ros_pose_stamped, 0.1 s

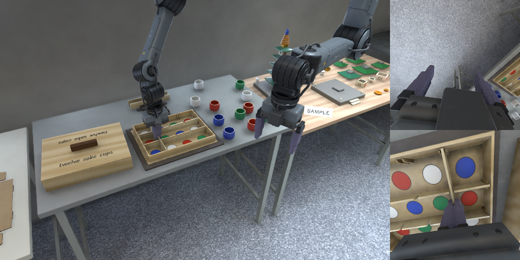R 411 -288 37, 0 0 -100, 91 -43 0, 3. L 415 207 268, 0 0 -100, 0 -100 0, 94. Base. Camera 1028 411 770, -62 -50 -61, -62 78 0
right_pose: {position: {x: 0.4106, y: -0.2881, z: 0.0372}, orientation: {x: 0.844, y: 0.536, z: -0.001, w: 0.001}}
right_gripper: {position: 0.0032}
left_pose: {position: {x: 0.4149, y: 0.2067, z: 0.2678}, orientation: {x: -1.000, y: 0.000, z: 0.000, w: 0.000}}
left_gripper: {position: 0.0940}
base: {forward: 0.0000, left: 0.0000, turn_left: 0.000}

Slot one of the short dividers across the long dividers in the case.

right_pose: {position: {x: 0.4092, y: -0.2883, z: 0.0342}, orientation: {x: 0.845, y: 0.536, z: -0.001, w: 0.002}}
right_gripper: {position: 0.0222}
left_pose: {position: {x: 0.4146, y: 0.2067, z: 0.2679}, orientation: {x: -1.000, y: 0.000, z: 0.000, w: 0.000}}
base: {forward: 0.0000, left: -0.0001, turn_left: 0.000}
